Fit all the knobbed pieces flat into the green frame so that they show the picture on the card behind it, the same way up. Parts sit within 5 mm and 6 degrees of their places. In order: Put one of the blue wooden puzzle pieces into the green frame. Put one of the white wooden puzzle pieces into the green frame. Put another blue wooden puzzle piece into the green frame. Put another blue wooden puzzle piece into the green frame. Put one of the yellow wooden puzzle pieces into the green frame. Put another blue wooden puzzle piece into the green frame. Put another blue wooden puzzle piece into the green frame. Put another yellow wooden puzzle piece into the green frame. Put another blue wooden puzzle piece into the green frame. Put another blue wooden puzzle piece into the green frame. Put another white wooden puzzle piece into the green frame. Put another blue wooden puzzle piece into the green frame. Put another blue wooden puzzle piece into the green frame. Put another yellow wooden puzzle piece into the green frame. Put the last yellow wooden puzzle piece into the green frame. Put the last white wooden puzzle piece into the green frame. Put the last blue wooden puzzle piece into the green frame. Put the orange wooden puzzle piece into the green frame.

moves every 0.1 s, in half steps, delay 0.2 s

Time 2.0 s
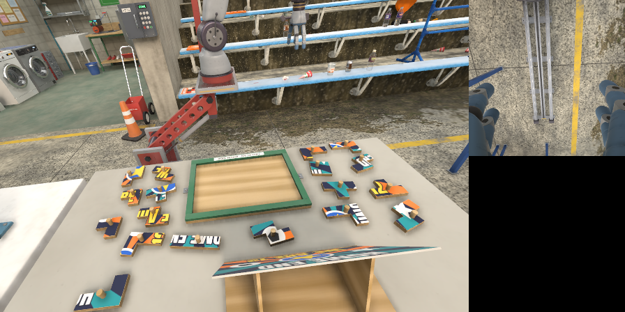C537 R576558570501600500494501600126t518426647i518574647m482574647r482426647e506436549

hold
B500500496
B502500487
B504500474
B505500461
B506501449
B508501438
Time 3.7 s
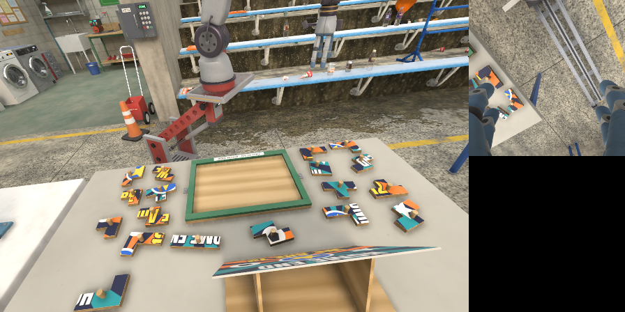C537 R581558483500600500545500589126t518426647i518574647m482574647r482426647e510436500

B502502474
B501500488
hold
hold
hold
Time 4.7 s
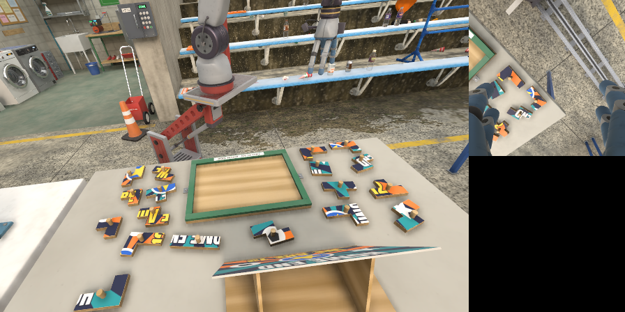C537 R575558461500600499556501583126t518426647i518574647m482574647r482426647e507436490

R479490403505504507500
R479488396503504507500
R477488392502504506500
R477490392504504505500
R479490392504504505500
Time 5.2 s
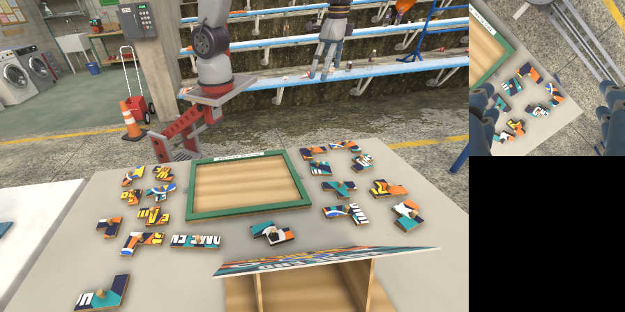C537 R571556441496600503558500581126t518426647i518574647m482574647r482426647e508439480

R479490392503502507500
R477488392503502507500
R477488392505504507500
R477488392504504505500
R479490392502504506500
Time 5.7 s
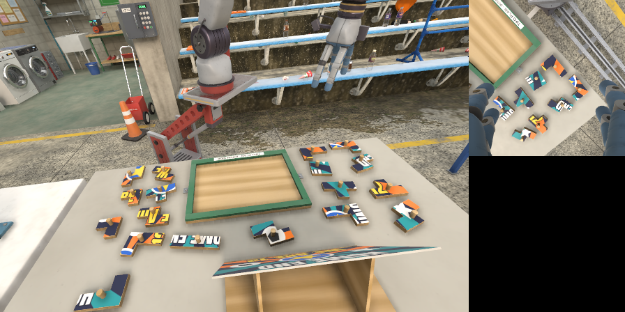C537 R564553414491599507560500580126t518426647i518574647m482574647r482426647e511445466

R477490392502504506500
R479490396505504507500
R481492411
R486494428502502504500
R490494454
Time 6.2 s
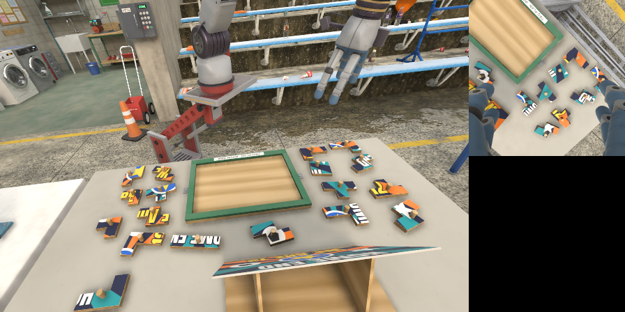C537 R558550387486598512564500577126t518426647i518574647m482574647r482426647e513455449

R496498474501500502500
hold
hold
hold
hold
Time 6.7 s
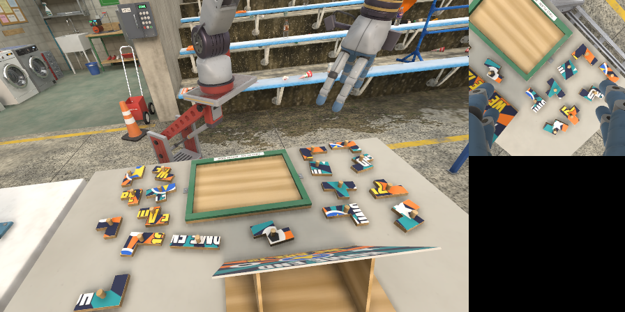C537 R556549375484598514564500577126t518426647i518574647m482574647r482426647e514461441

R484500502499510498500
R466500506497520497500
R442498511493532494500
R430498518491542493500
R411498521491550493500
R405500522489552494500
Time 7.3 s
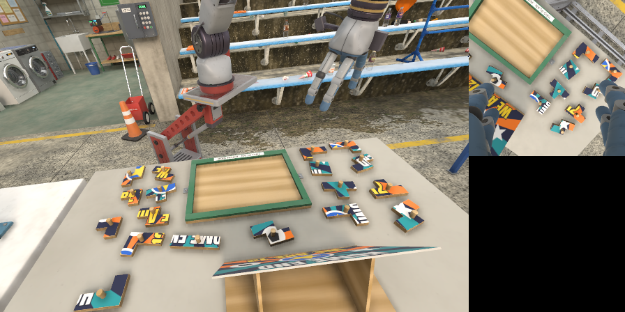C537 R551549376487598513571500570126t518426647i518574647m482574647r482426647e509457444

R401500523487554495500
R404498524485554495500
R418498523488546496500
R436498518491536499500
R459500510496524500500
